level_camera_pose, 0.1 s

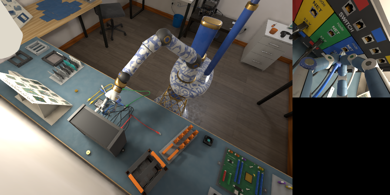R -210 773 359, -46 49 -74, -88 -34 33, 6, tips 0 -13 146, 6 3 144, -10 9 146. Base. Camera 953, 6 85 52, 100 -7 0
R448693340454549426412466533006t500500500i500500500m500500500 B500500500

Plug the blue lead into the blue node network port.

R447693339454550427412466532000t500508496i499500500m508490494
